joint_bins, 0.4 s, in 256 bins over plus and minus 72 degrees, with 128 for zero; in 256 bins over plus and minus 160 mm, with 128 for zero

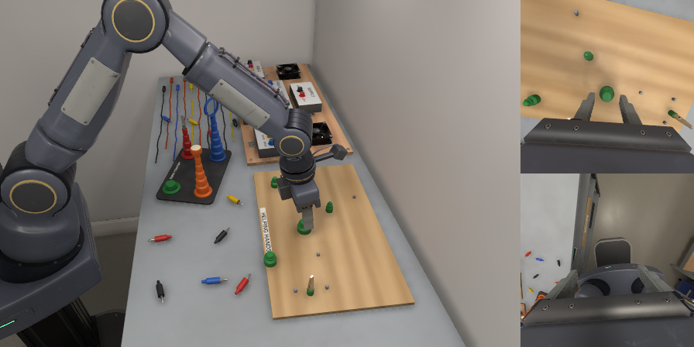R joints -61 23 -9 87 -9 87 55, 304 54 324, 0 0 -100, 0 -100 0, 110. L joints 79 23 13 90 -20 42 20, 220 664 56, 3 13 -99, 97 -24 0, 45. Torso joints 533. Base. Camera 710 338 671, -70 32 -64, 44 90 -3

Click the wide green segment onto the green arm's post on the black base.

128 128 128 128 128 128 128 255 127 131 127 129 127 124 129 104 128 128 128 128
